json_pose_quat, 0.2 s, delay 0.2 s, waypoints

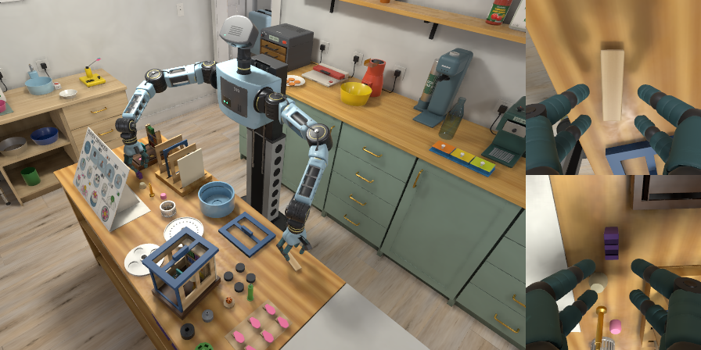R 553 -207 82, -1 14 -99, -100 -4 0, 35, tips 19 -25 131, 19 25 131, -19 25 131, -19 -25 131. L 353 638 65, 0 -1 -100, 97 -23 0, 47, tips 19 32 131, 19 -32 131, -19 -32 131, -19 31 131. Base. Camera 1014 1121 1100, -55 -55 -63, -73 68 4
{"right": {"position": [0.553, -0.207, 0.082], "rotation": [0.047, -0.719, 0.692, 0.050], "gripper": 0.035, "thumb": [0.019, -0.025, 0.131], "index": [0.019, 0.025, 0.131], "middle": [-0.019, 0.025, 0.131], "ring": [-0.019, -0.025, 0.131]}, "left": {"position": [0.353, 0.638, 0.065], "rotation": [0.004, 0.783, 0.622, -0.003], "gripper": 0.047, "thumb": [0.019, 0.032, 0.131], "index": [0.019, -0.032, 0.131], "middle": [-0.019, -0.032, 0.131], "ring": [-0.019, 0.031, 0.131]}, "base": [0.000, 0.000, 0.000]}

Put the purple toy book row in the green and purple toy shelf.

{"right": {"position": [0.553, -0.208, 0.082], "rotation": [0.044, -0.721, 0.690, 0.051], "middle": [-0.019, 0.026, 0.131]}, "left": {"position": [0.351, 0.640, 0.064], "rotation": [0.002, 0.785, 0.619, -0.001], "thumb": [0.019, 0.031, 0.131], "index": [0.019, -0.031, 0.131]}}
